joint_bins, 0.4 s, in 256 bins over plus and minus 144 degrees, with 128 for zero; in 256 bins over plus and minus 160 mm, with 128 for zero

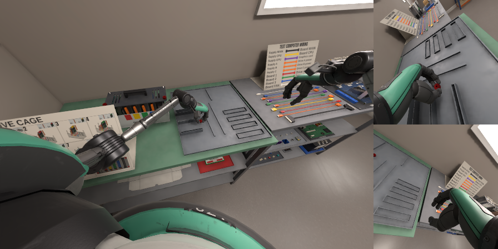R joints 52 38 -28 83 49 -79 3, 610 -275 236, 0 -1 -100, 96 27 -1, 28, tips 15 25 124, 24 68 125, 7 68 125, -10 40 66, -21 39 60. L joints 37 22 -38 78 47 -61 -18, 555 85 45, 0 1 -100, -70 71 1, 10, tips 16 -36 123, 24 -61 125, 6 -61 125, -10 -43 56, -22 -42 51. Torso joints 367. Base. Head 17 49. Camera 86 22 571, 61 19 -77, 28 -96 -1

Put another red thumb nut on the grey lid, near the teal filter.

128 128 128 128 128 128 128 73 128 128 128 128 128 128 128 128 128 128 128 128 128 128 128 131 132 131 136 131 119 131 0 128 128 128 128 128 128 128 128 128 128 128 128 128 128 128 128 128 128 128 128 128
